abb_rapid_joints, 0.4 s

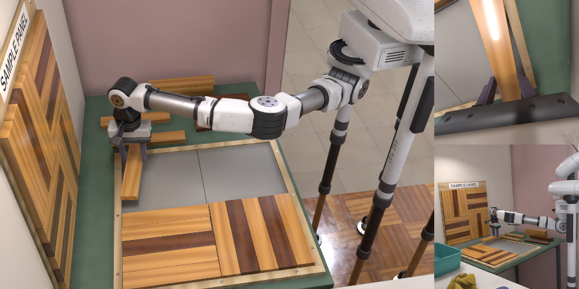R joints -34 100 93 68 -101 -91 -110, 871 -8 68, 0 0 -100, 97 -25 0, 44. Torso joints 536. Base. Camera 904 984 977, -20 -72 -67, -96 27 0
MoveAbsJ [-33.7,100.2,93.0,68.2,-100.7,-91.0,-110.2], vmax, fine, tool0;
g_MoveTo 44.4;
Set_torso [536.1];
Set_base [0.0,0.0,0.0];

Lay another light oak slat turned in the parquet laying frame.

MoveAbsJ [-34.8,99.9,94.6,66.9,-100.8,-89.8,-114.9], vmax, fine, tool0;
g_MoveTo 35.4;
